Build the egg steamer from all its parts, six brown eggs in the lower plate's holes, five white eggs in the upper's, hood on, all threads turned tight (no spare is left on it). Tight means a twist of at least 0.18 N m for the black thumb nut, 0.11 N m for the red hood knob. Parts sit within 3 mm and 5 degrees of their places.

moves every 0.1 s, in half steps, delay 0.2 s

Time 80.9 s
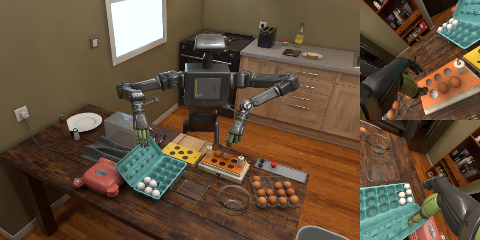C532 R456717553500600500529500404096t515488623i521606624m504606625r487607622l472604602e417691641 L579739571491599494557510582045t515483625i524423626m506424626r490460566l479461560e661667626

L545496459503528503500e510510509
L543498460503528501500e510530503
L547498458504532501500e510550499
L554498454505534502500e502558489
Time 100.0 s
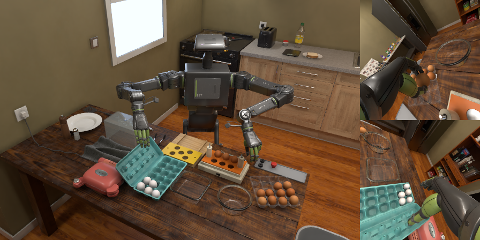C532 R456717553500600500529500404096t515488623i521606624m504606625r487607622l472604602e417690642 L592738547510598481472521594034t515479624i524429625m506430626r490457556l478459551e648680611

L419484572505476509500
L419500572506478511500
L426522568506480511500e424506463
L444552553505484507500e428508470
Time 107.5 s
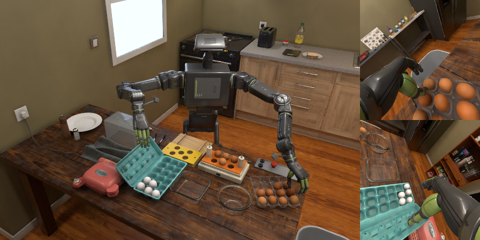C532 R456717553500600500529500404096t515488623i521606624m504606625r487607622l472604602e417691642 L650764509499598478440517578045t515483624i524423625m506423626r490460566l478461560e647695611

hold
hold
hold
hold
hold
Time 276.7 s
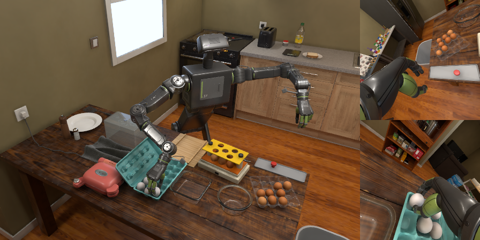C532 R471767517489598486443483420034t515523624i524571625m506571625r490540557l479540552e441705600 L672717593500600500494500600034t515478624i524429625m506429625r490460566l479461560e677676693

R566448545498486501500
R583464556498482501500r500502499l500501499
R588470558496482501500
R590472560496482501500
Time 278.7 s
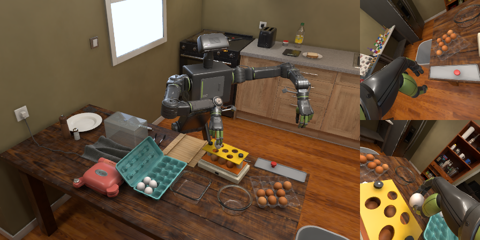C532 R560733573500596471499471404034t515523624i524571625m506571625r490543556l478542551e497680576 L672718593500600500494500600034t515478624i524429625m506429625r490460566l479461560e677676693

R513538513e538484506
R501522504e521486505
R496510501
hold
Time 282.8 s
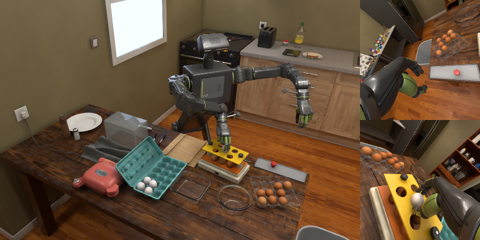C532 R567747578501596473506473404043t515518624i524576626m506576626r490542558l478540552e508675578 L672717593500600500494500600034t515478624i524429625m506429625r490460566l479461560e677676693

R478436493502508499500i500500499r500497504
R449454480504516499500l501499504
R419488467504526499500m501500500r500500502l500500502
R405512459503532497500l500500502
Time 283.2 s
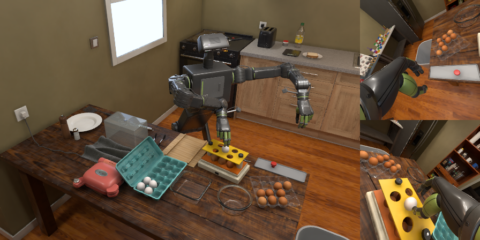C532 R564737577500596473502474404044t515518624i524576625m506576626r490539563l479539557e501668578 L672717593500600500494500600034t515478624i524429625m506429625r490460566l479461560e677676693

R405522459503534497500r500501501
R405524459506534498500r500501501
R403524459506532498500r500501501
R404524461504532499500r500501501
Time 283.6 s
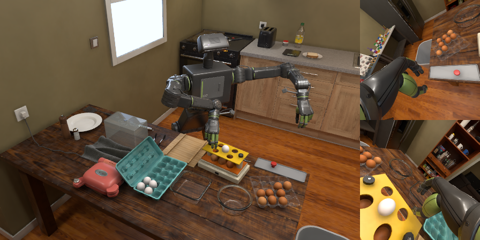C532 R542741567496597478476478406044t515518624i524576625m507576626r491539564l479539559e484671578 L672717593500600500494500600034t515478624i524429625m506429625r490460566l479461560e677676693

R404524461504532499500
R406524461503532497500
R405524459503534497500
R406524461504532499500
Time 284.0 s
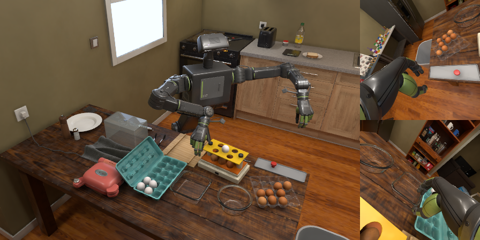C532 R521746558493598483454481413044t515518624i524576625m507576626r491540565l479539560e467675582 L672717593500600500494500600034t515478624i524429625m506429625r490460566l479461560e677676693

R404524461506532498500
R403524459504532499500
R405524459504532499500e460506524
R406524461503532497500
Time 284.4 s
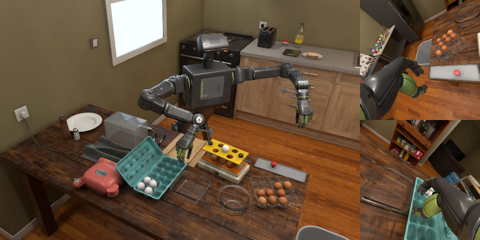C532 R503751550491599488436485425044t515518624i524576625m507576626r491540565l479539560e453678588 L672717593500600500494500600034t515478624i524429625m506429625r490460566l479461560e677676693

R405522459503534497500
R404524461506534498500
R408524460504532499500
R416526466504528499500
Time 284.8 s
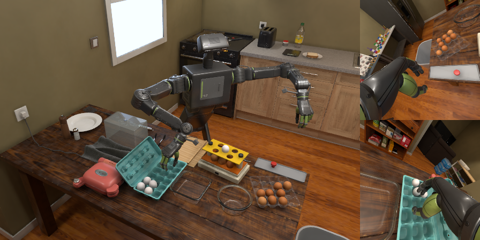C532 R483757542491599494419489443044t515518624i524576625m507576626r491540565l479539560e446680593 L672717593500600500494500600034t515478624i524429625m506429625r490460566l479461560e677676693

R429526472502524499500
R456524483502514499500
R483522493500506500500
R497512499
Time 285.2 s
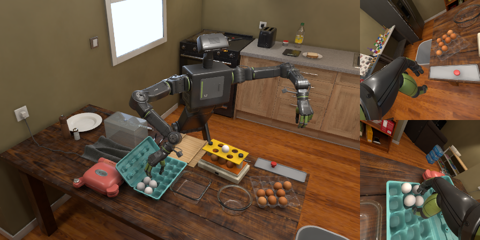C532 R466763535491600498409491459044t515518624i524576625m507576626r491540565l479539560e445683594 L672717593500600500494500600034t515478624i524429625m506429625r490460566l479461560e677676693

R501502502
hold
hold
R501508502497500497500t500496500i500503501m500503500
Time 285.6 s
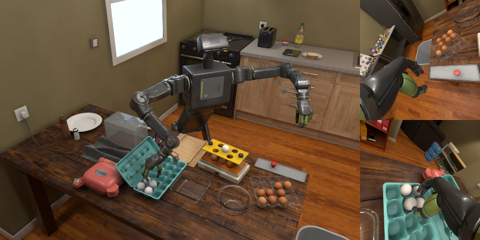C532 R465766534491600499408491461044t515518624i524576625m507576626r491540565l479539560e446684594 L672717593500600500494500600034t515478624i524429625m506429625r490460566l479461560e677676693

R501520504494498496500
R499530504493498498500t500497500i500503500
R499536504
R501532502497500499500
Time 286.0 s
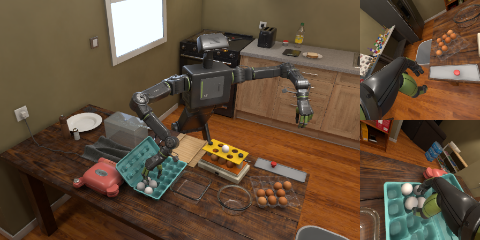C532 R465770534493600495409491460050t515515624i524579626m507579626r491540565l479539560e445686594 L672717593500600500494500600034t515478624i524429625m506429625r490460566l479461560e677676693

R501524502
R499512503
hold
R501500502t500498500
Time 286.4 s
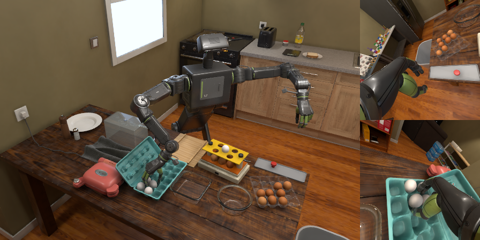C532 R465775534493600494409491460049t515516624i524580625m507579626r491540565l479539560e447688593 L672717593500600500494500600034t515478624i524429625m506429625r490460566l479461560e677676693

hold
Rt500505500i500495500m499495500
hold
Ri500495500m500495500
Rt500504500i500495500m500495500
Rt500503500i500496500m500495500
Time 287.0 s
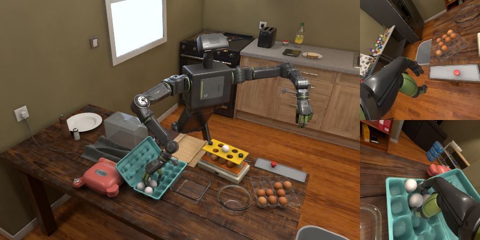C532 R465775534493600494409491460041t515520624i524575625m506575625r491540565l479539560e447688593 L672717593500600500494500600034t515478624i524429625m506429625r490460566l479461560e677676693

Rt500503500i500496500m500495500
Rt500501500i499500500m500499500
Rt500508499i500498500m500497499l500500499
Rt501514497i499495499m500494498r500500497l500500497
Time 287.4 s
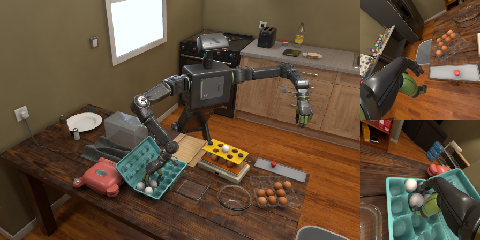C532 R465775534493600494409491460036t515521625i524572625m506572626r491540565l479539560e447688593 L672717593500600500494500600034t515478624i524429625m506429625r490460566l479461560e677676693

Rt501518496i499492498m500492497l501500497
Rt501516496
Rt501517496i499491498m500490497r499500497l501501498
Rl500500498
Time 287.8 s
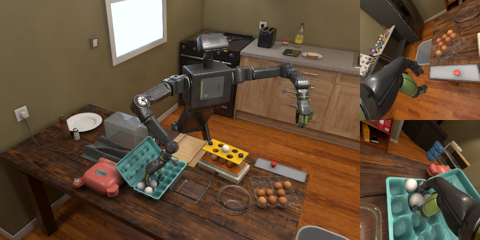C532 R465776534493600494409492460034t515523624i523571625m506572625r491540563l479539557e447688593 L672717593500600500494500600034t515478624i524429625m506429625r490460566l479461560e677676693

Rr500500497l500500498
Rr500501497l500500498
hold
R501488502r500501497l500501498
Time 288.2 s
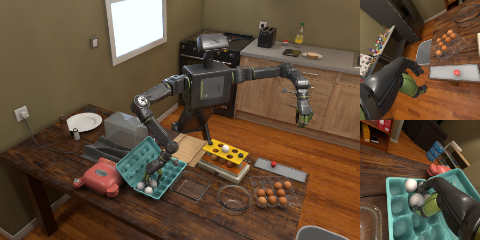C532 R465776534493600494409492460034t515523624i523571625m506571625r490540560l479540555e447688593 L672717593500600500494500600034t515478624i524429625m506429625r490460566l479461560e677676693

R503476503
R503456503
R505440502498498501500r499501499l500501499
R527434510498492501500
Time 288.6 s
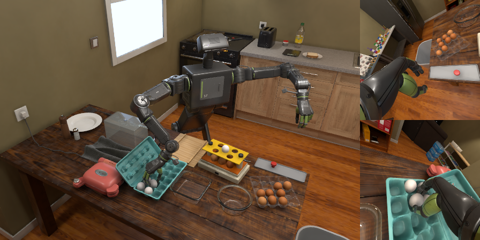C532 R466772534493600494409491460034t515523624i523571625m506571625r490541557l479541552e445686594 L672717593500600500494500600034t515478624i524429625m506429625r490460566l479461560e677676693

R552438522498486501500
R576448531497480503500r500501499l500501499
R591458536497474503500
R598464538497472503500
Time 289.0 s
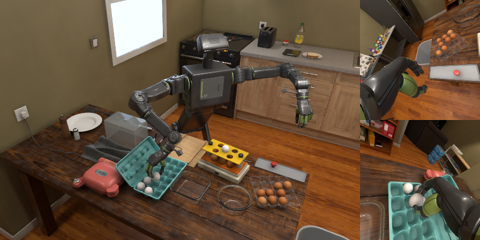C532 R473759537493599492412490454034t515523624i523571625m506571625r490542557l478541552e444682595 L672717593500600500494500600034t515478624i524429625m506429625r490460566l479461560e677676693

R598466540497472503500e541480471
R598464538497474503500
R596464539497474503500
R596464539497472503500
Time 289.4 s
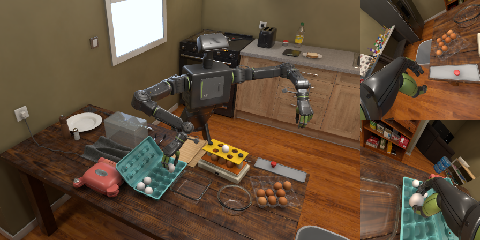C532 R495752545492599488424486437034t515523624i523571625m506571625r490543556l478542551e453679589 L672717593500600500494500600034t515478624i524429625m506429625r490460566l479461560e677676693

R596464539497472503500
R598464538496472501500
R598464538496472501500
R596466539497474503500e581478476
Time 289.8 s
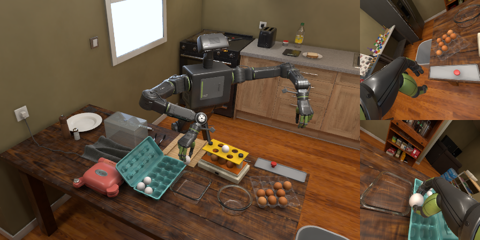C532 R516744553493598483439482423034t515523624i523571625m506571625r490543556l478542551e466675582 L672717593500600500494500600034t515478624i524429625m506429625r490460566l479461560e677676693

R594466539497474503500e590460484
R594464539497472503500e590450492
R596464539496472501500e589442501
R594464539496472501500e590448509
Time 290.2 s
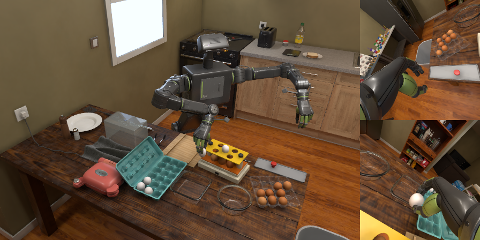C532 R538737561494598479456479413034t515523624i523571625m506571625r490543556l478542551e485667579 L672717593500600500494500600034t515478624i524429625m506429625r490460566l479461560e677676693

R594464539497472503500e584462511
R593466538497472503500e578476511
R595470537496472501500
R591492536496474501500
